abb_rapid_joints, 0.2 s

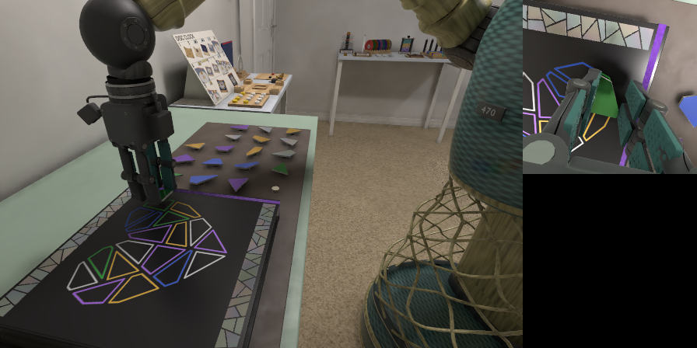R joints 122 2 38 75 -37 -60 69, 863 55 859, 0 1 -100, -46 -89 -1, 32. Torso joints 510. Camera 743 477 1110, -13 -86 -50, -99 15 0
MoveAbsJ [121.7,1.9,37.5,74.6,-37.5,-59.7,69.2], vmax, fine, tool0;
g_MoveTo 31.5;
Set_torso [509.6];

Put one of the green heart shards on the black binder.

MoveAbsJ [121.3,1.8,37.4,74.5,-37.5,-59.4,69.2], vmax, fine, tool0;
g_MoveTo 28.1;
